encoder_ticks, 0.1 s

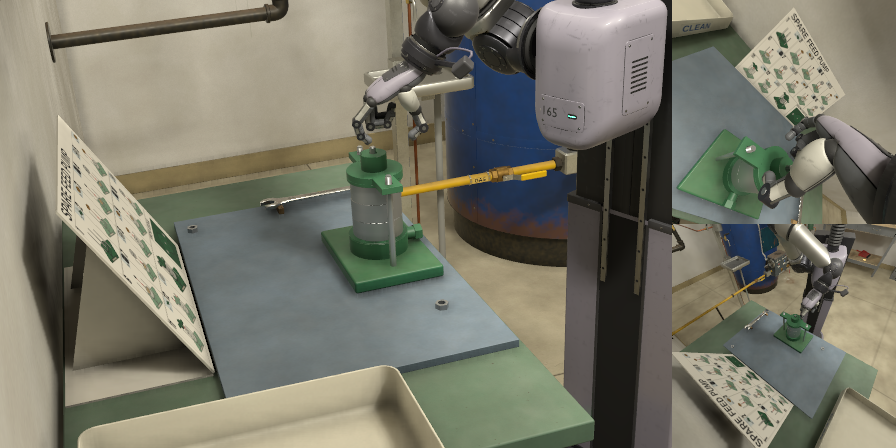R joints 147 23 54 118 101 80 -69, 434 -56 227, -5 -5 -100, 82 -57 -1, 34, tips 13 8 94, 13 72 96, 5 36 62, -8 33 55. Torso joints 778. Base. Camera 1228 890 658, -53 -74 -41, -79 61 -8
3725,2307,2657,3387,3199,2959,1263,34,13,8,94,13,72,96,5,36,62,-8,33,55,778,0,0,2048

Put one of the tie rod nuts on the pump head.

3655,2157,2679,3291,3235,2963,1399,22,13,15,91,13,64,91,5,36,62,-8,34,55,778,0,0,2048
